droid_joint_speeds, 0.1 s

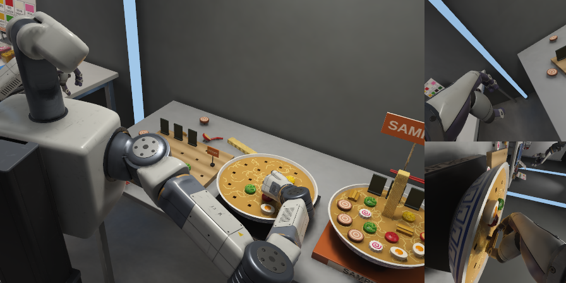R joints 108 125 -125 113 136 -31 -145, 387 -515 108, 81 -26 -52, 30 95 0, 22, tips 14 22 124, 14 72 125, 7 45 63, -10 43 56, -22 42 51. L joints 39 56 -19 114 50 -78 27, 579 327 228, 20 -2 -98, -97 9 -21, 47, tips 15 -16 124, 23 -77 125, 6 -78 125, -10 -40 66, -21 -39 59. Torso joints 697. Base. Camera -545 -528 888, 80 21 -56, 28 -96 3

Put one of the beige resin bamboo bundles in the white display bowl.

[0.04, 0.00, -0.05, -0.02, 0.00, 0.00, -0.03, 0.93, 0.000, 0.000, 0.000, 0.000, 0.000, 0.000, 0.000, 0.000, 0.000, 0.000, 0.000, 0.000, 0.000, 0.000, 0.000, 0.00, 0.00, 0.00, 0.00, 0.00, 0.00, 0.00, 0.51, 0.000, 0.000, 0.000, 0.000, 0.000, 0.000, 0.000, 0.000, 0.000, 0.000, 0.000, 0.000, 0.000, 0.000, 0.000, 0.000, 0.000, 0.000, 0.00]
